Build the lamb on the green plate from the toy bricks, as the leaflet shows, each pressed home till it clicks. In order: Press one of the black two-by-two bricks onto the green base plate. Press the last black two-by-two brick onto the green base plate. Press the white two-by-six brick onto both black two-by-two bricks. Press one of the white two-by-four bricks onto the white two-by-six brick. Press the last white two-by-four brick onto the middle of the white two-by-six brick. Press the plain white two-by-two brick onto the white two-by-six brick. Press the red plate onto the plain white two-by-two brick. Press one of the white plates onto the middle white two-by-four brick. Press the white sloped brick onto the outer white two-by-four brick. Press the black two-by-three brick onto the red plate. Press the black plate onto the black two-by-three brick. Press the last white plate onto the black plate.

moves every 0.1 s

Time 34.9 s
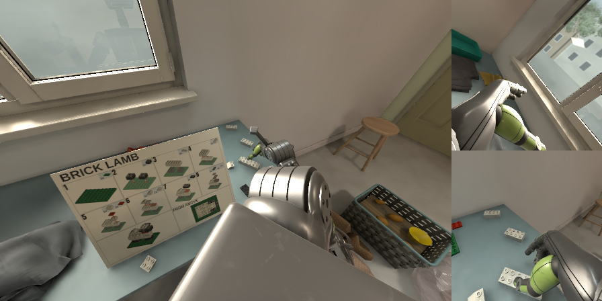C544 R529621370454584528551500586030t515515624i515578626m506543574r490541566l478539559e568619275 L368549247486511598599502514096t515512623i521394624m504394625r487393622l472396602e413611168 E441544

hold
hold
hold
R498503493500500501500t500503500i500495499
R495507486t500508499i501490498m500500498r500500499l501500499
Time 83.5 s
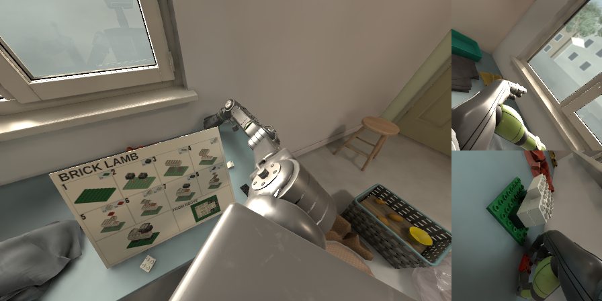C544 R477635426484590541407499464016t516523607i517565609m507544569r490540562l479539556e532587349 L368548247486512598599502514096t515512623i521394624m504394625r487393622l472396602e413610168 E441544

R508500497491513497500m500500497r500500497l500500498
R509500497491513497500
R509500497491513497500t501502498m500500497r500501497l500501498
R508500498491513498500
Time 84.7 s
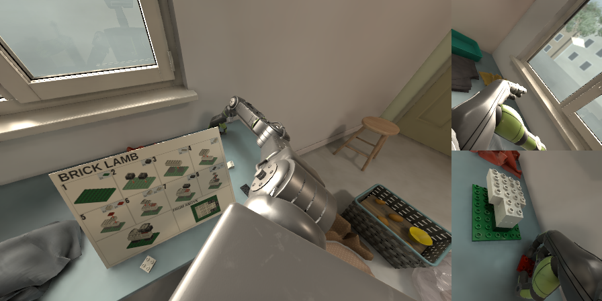C544 R488633421501600506402500522017t517522607i518564608m507545563r490542556l478542551e540584349 L368548247486512598599502514096t515512623i521394624m504394625r487393622l472396602e413610168 E441544

R502473486499515500500t499501499i501494498r499502499
R501468482499517501500t499500499i500495498r500501500
R499468479499518501500t499501498i500494497
R496472478498519501500t499502498
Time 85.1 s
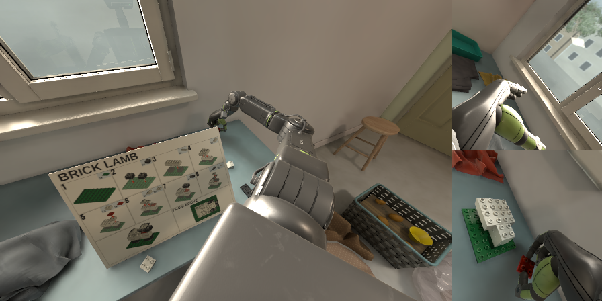C544 R487620414502600504411500546018t517521607i518563608m507545563r490543556l478542551e556576346 L368548247486511598599502514096t515512623i521394624m504394625r487393622l472396602e413610168 E441544

R492477479498519501500t499504498i501493497
R489482480498519501500t500504498
R486488483499519501500
R483493485499519500500
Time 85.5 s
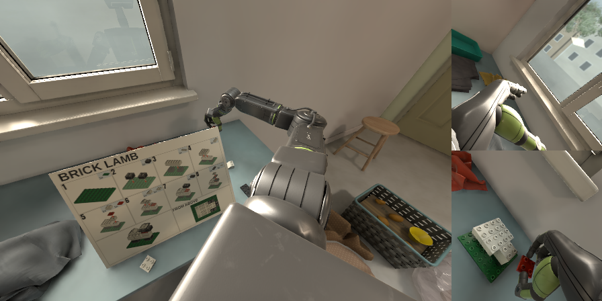C544 R483614407501600502425499566017t517522607i518564608m507545563r490543556l478542551e561569345 L368548247486512598599502514096t515512623i521394624m504394625r487393622l472396602e413610168 E441544

R482497487498519500500
R483500490498518501500
R487503493499516501500
R490504494500513501500i501494497
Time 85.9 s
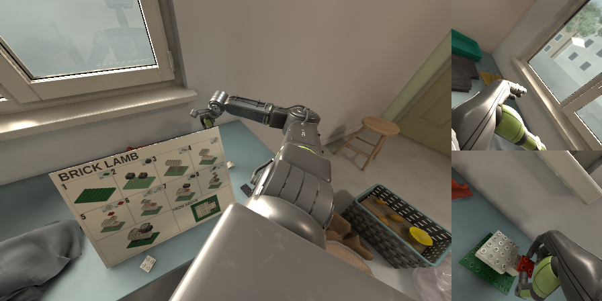C544 R476615403501600500447500585017t517522607i518564608m507545563r490543556l478542551e557567348 L368548247486512598599502514096t515512623i521394624m504394625r487393622l472396602e413610168 E441544

R494503496500508501500t498500499i501496498
R497501498500504500500m500500501r500500501l501499501
Rm500500502r500499502l501499502
Rt500501499m500500503r500499502
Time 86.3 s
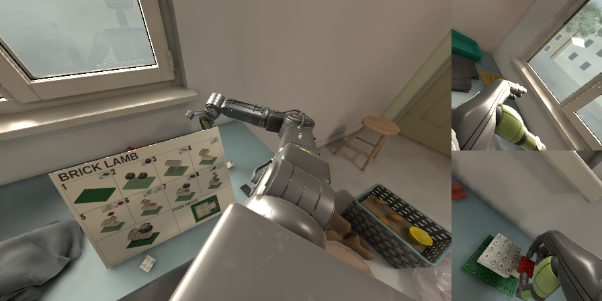C544 R474616402501600500452500588018t516521607i518563608m507544565r490542558l479541552e555572348 L368548247486512598599502514096t515512623i521394624m504394625r487393622l472396602e413610168 E441544

Rr500499502
hold
R500498499500500501500
R499499499498500503500
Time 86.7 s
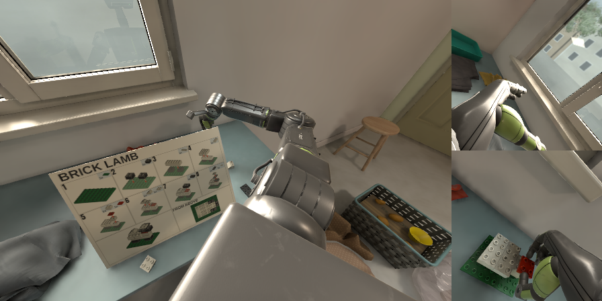C544 R474616402500600500452500588018t516521607i518563608m507545566r490542559l479541553e555571348 L368548247486512598599502514096t515512623i521394624m504394625r487393622l472396602e413610168 E441544

R498499499497500505500
R497499500496500506500
R497500500496500505500
R498501500497500503500
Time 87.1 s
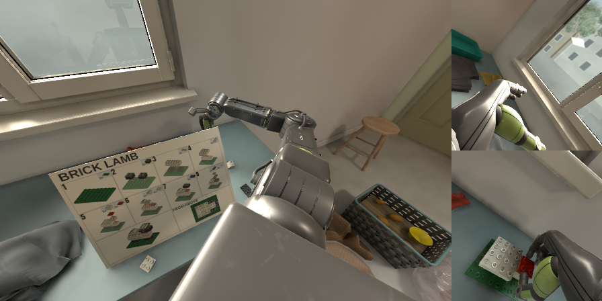C544 R473616402492599494452502587018t516521607i518563608m507545566r490542559l479541553e556572347 L368548247486512598599502514096t515512623i521394624m504394625r487393622l472396602e413610168 E441544

R499501500
R500501500500500501500
hold
R500500500
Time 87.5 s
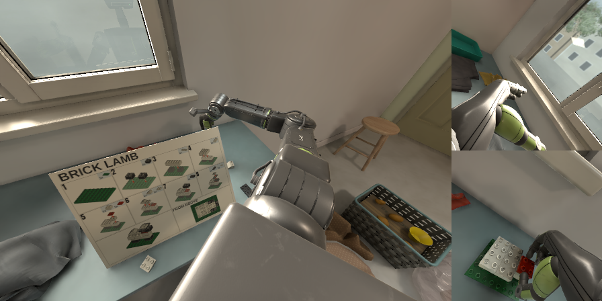C544 R473617403491599493452502587018t516521607i518563608m507545566r490542559l479541553e556572347 L368548247486512598599502514096t515512623i521394624m504394625r487393622l472396602e413610168 E441544

R500500500
R500501499
R500500498
hold
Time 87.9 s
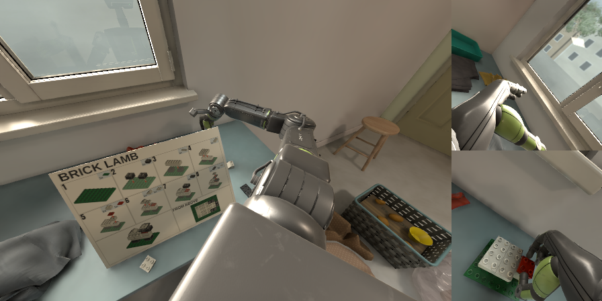C544 R473618403491599493452502587018t516521607i518563608m507545566r490542559l479541553e556573347 L368548247486512598599502514096t515512623i521394624m504394625r487393622l472396602e413610168 E441544

hold
hold
R500502499t500504498i500495498
R500506499t500505498i501494497m500500499r500501499l500500499
R500509499t500506498i501493497m500500498r500501498l500501499
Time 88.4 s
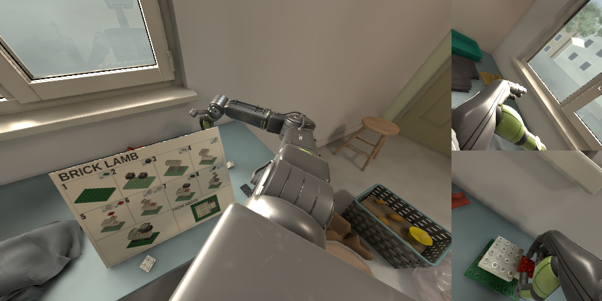C544 R473618403491599494451501587018t516521607i518564608m507545566r490542559l479541553e556573347 L368548247486511598599502514096t515512623i521394624m504394625r487393622l472396602e413610168 E441544

R500512499t500507497i501491496m500500497l500501498
R500511499t500507497i502489496r500501498
Rt500508497i502487495
R500504500t500509497i503485494
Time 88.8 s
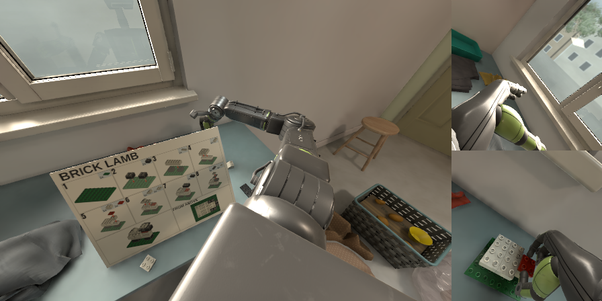C544 R473619403490599494451501587017t517523607i517565608m507545563r490543556l478542551e556574348 L368548247486511598599502514096t515512623i521394624m504394625r487393622l472396602e413610169 E441544

R500498500t500511496i503484493
R500497500i503484492
hold
Rt499507496i501488494m500501499
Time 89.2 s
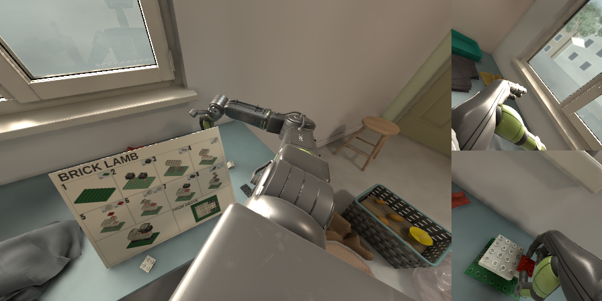C544 R473618403491599493451502587016t517523608i518565609m507545563r490543556l478542551e556573347 L368548247486512598599502514096t515512623i521394624m504394625r487393622l472396602e413610168 E441544

Rt499502497i501492496
Ri502491496
Rt499502498i501494497
Rt500501500i500498500
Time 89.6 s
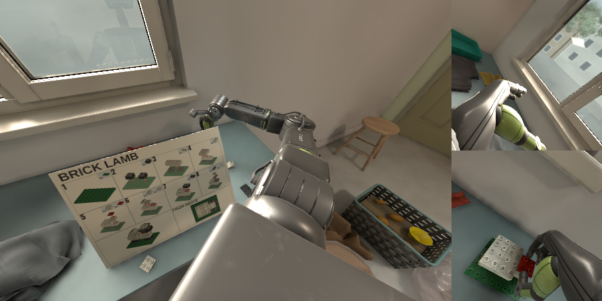C544 R473618403491599493452502587017t517522608i518564608m507546562r490543556l478542551e556573347 L368548247486512598599502514096t515512623i521394624m504394625r487393622l472396602e413610168 E441544

R500497498t500499500i499502500
R500497499t500497500i499504500
R501496499t499495500i499507500m500499501
R505490499t499494500i499511500m500499505r500500503l500500503
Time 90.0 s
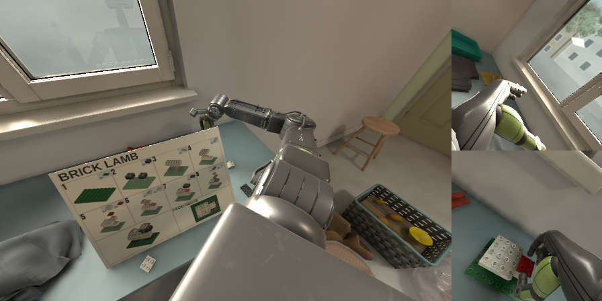C544 R473617403491599493452502587024t517519608i517570609m507545563r490543556l478542551e556572347 L368548247486512598599502514096t515512623i521394624m504394625r487393622l472396602e413610168 E441544

R510484498t499497499i499509499m500499506r500497506l500499503e510483499
R515484497m500500506r500499504l501498506e513488496
R518487495t500501499i500501499m500500506r500497504l500499503e514506491
R520489495m500499505r500498503l500500503e511523488
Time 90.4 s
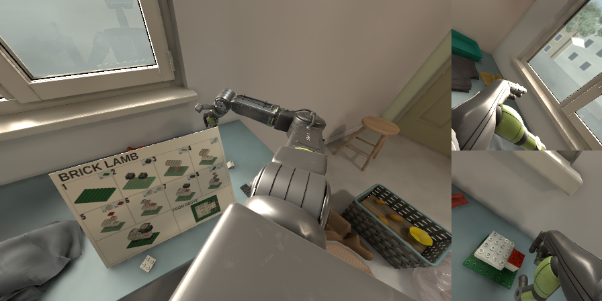C544 R480612401491599493451502587029t516517607i516577608m507544571r490540562l478540556e561570345 L368548247486512598599502514096t515512623i521394624m504394625r487393622l472396602e413610168 E441544

R524489493m500499504r500499503l500500502e510532484
R535490489501501499500r500500502
R545492484501502498500
R549496479501503498500r500501502l500499501
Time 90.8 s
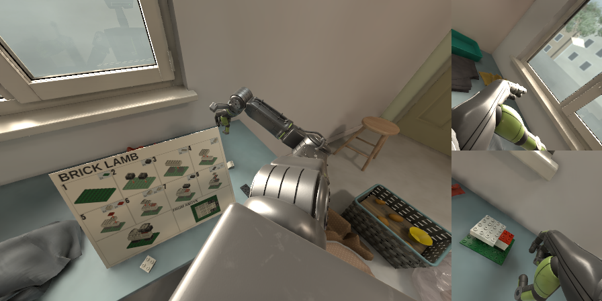C544 R496609396492600494453501588028t516517607i516576607m507543574r490540565l478540558e567585335 L368548247486512598599502514096t515512623i521394624m504394625r487393622l472396602e413610168 E441544

R549500476501504498500
R547504475501504498500
R545507473501503497500l501500501
R543509471501503497500
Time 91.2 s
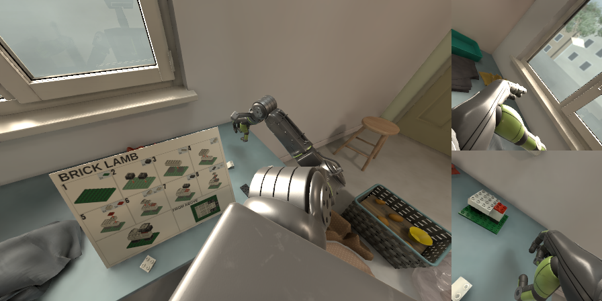C544 R517611385494600497458501591028t516517607i516576607m507543574r490541566l479539559e575597318 L368548247486512598599502514096t515512623i521394624m504394625r487393622l472396602e413610168 E441544

R541510470501503498500
R539511469501503498500e515513452
R539512468501504498500e514509450
R538513467501504497500
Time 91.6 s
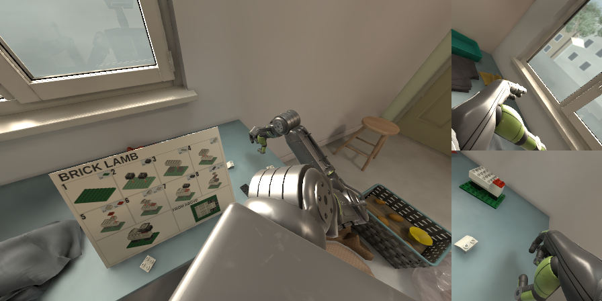C544 R535616372497600499464500593028t516517607i516576607m507543574r490541566l479539560e582603297 L368548247486511598599502514096t515512623i521394624m504394625r487393622l472396602e413610168 E441544

R536513468501504497500
R534512470501503498500
R529510474500503498500
R521510482
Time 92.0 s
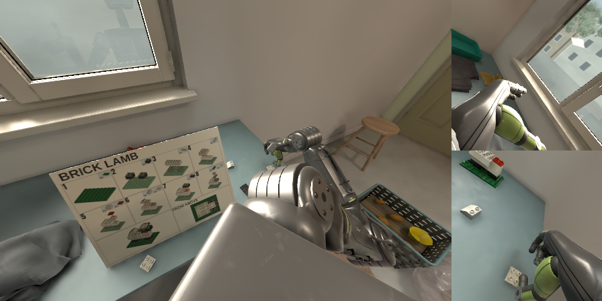C544 R548621361500600501468499595028t516517607i516576607m507543574r490541566l479539560e583605276 L368548247486511598599502514096t515512623i521394624m504394625r487393622l472396602e413610168 E441544

R512508490
R505505496500500500500
R500501499
hold
hold
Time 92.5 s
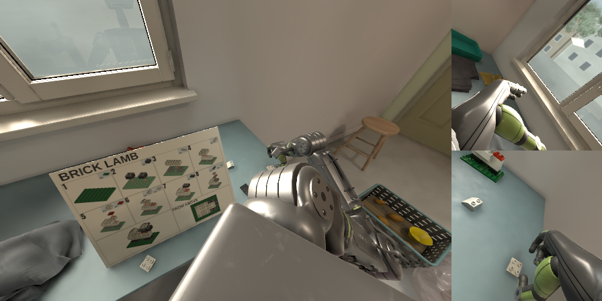C544 R551624358500600501468499595028t516517607i516576607m507543574r490541566l479539560e583605270 L368548247486511598599502514096t515512623i521394624m504394625r487393622l472396602e413610168 E441544

hold
hold
R498500501
R498500502
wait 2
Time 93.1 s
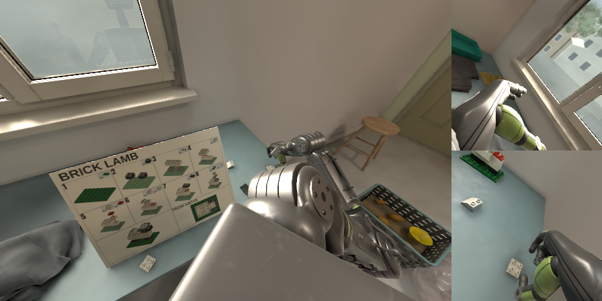C544 R551624359500600501468500595028t516517607i516576607m507543574r490541566l479539560e583605271 L368548247486511598599502514096t515512623i521394624m504394625r487393622l472396602e413610168 E441544

R498507499
R498515498
R498520498
R498520499
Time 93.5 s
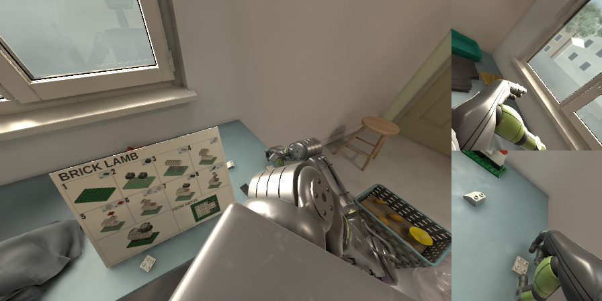C544 R550631358500600500468500595028t516517607i516576607m507543574r490541566l479539560e581607268 L368548247486511598599502514096t515512623i521394624m504394625r487393622l472396602e413610168 E441544

R498517500
R499512500499500500500
R499507500
hold
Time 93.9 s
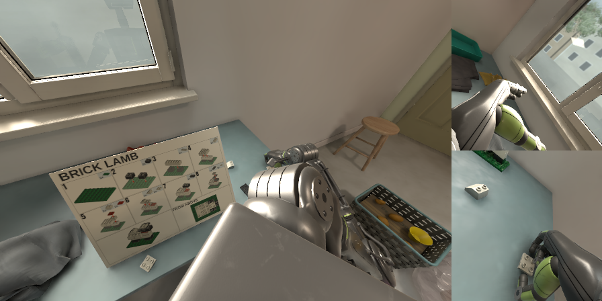C544 R550636358500600500468500595028t516517607i516576607m507543574r490541566l479539560e579609267 L368548247486511598599502514096t515512623i521394624m504394625r487393622l472396602e413610168 E441544

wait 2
Rt501505500i501495500
hold
Ri500495500
Rt500502500i500495500
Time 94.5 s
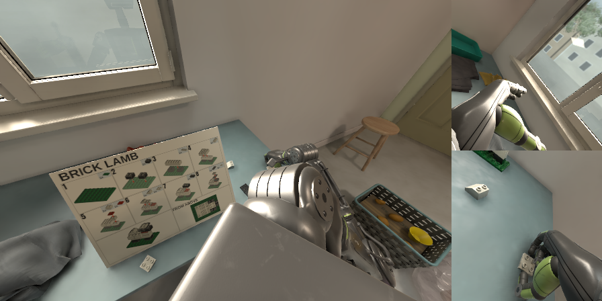C544 R550635358500600500468500595021t517522607i517572607m507543574r490541566l479539560e579609267 L368548247486511598599502514096t515512623i521394624m504394625r487393622l472396602e413610168 E441544

Ri500495500
Ri501495500
Rt499496500i500495500
Ri501495500
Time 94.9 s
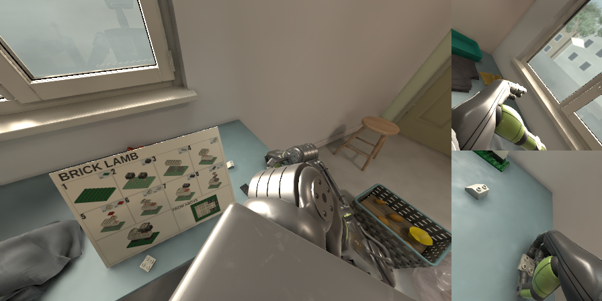C544 R550635358500600500468500595018t517522607i517566608m507543574r490541566l479539560e579609267 L368548247486511598599502514096t515512623i521394624m504394625r487393622l472396602e413610168 E441544

Rt500502499i500499499r500500499
Rt501507499i500498499m500500498r500500498l500500498
R498494501i500499499m500500497r500500497
R496486503i501496498m500500497r500500497l500500497
